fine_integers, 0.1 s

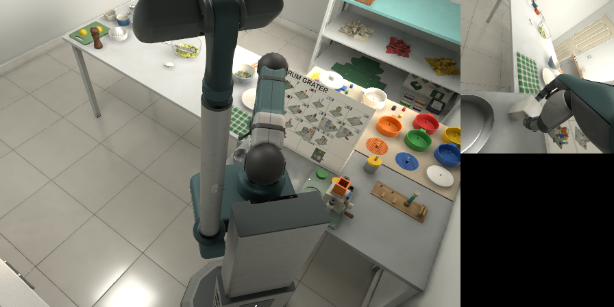R 564 -161 921, -1 -23 -97, 100 -2 0, 25, tips 15 19 124, 15 73 125, 6 44 63. Base. Camera -472 267 2150, 60 -19 -78, -21 -98 7
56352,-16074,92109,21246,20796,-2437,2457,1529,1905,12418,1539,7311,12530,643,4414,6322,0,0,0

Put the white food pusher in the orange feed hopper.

56270,-15926,91964,18416,21587,-3483,973,1559,2969,12235,1656,6232,12339,644,4466,6293,-6,0,-2
